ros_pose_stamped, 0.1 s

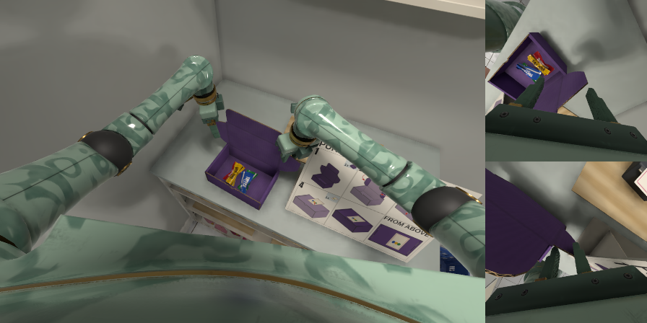R 436 -87 204, 10 6 -99, 47 -88 -1, 26. L 530 166 205, 4 -11 -99, 97 26 0, 80. Base. Head 8 60. Camera 82 10 753, 50 7 -86, 14 -99 0
right_pose: {position: {x: 0.4361, y: -0.0874, z: 0.2035}, orientation: {x: -0.969, y: -0.241, z: -0.053, w: 0.017}}
right_gripper: {position: 0.0263}
left_pose: {position: {x: 0.5302, y: 0.1660, z: 0.2054}, orientation: {x: 0.609, y: 0.791, z: -0.035, w: 0.049}}
left_gripper: {position: 0.0798}
base: {forward: 0.0000, left: 0.0000, turn_left: 0.000}
head: {pan: 0.142, tilt: 1.044}

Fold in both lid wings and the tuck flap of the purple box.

right_pose: {position: {x: 0.4339, y: -0.0820, z: 0.2031}, orientation: {x: -0.985, y: -0.161, z: -0.054, w: 0.008}}
right_gripper: {position: 0.0247}
left_pose: {position: {x: 0.5236, y: 0.1640, z: 0.2052}, orientation: {x: 0.543, y: 0.838, z: -0.031, w: 0.052}}
left_gripper: {position: 0.0783}
base: {forward: 0.0000, left: 0.0001, turn_left: 0.000}
head: {pan: 0.139, tilt: 1.043}
